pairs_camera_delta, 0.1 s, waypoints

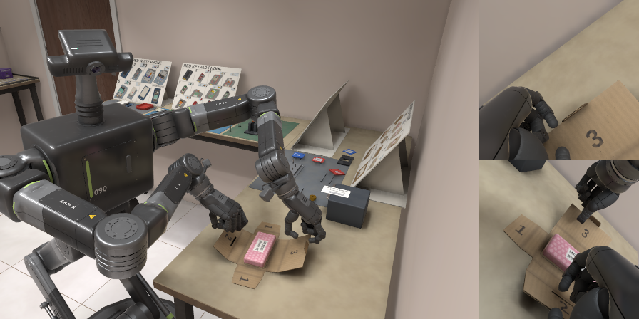R -29 206 972, 6 91 41, 96 6 -29, 12, tips 17 26 107, 18 63 106, 6 43 72, -10 40 64, -21 39 58. L 170 220 922, -3 90 43, -92 -19 33, 14, tips 17 -28 107, 17 -70 109, 6 -44 74, -10 -40 66, -21 -39 59. Base. Camera 633, 0 -90 -43

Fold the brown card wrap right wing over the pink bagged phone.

R: position x=+14 y=-6 z=-10 rotation rx=+0.0 ry=+0.2 rz=-0.1 grip=-1 thumb thumb_x=+0 thumb_y=+2 thumb_z=-1 index index_x=-1 index_y=+4 index_z=+1 middle middle_x=+0 middle_y=+0 middle_z=+1 ring ring_x=+0 ring_y=+0 ring_z=+1 little little_x=+0 little_y=+0 little_z=+1 | L: position x=-16 y=-13 z=+0 rotation rx=+0.5 ry=+0.4 rz=+0.1 grip=-3 thumb thumb_x=+0 thumb_y=+1 thumb_z=+0 index index_x=+1 index_y=+8 index_z=-4 middle middle_x=+0 middle_y=+1 middle_z=+0 ring ring_x=+0 ring_y=+0 ring_z=+0 little little_x=+0 little_y=+0 little_z=+0 | base forward=+0 left=+0 turn_left=+0.0
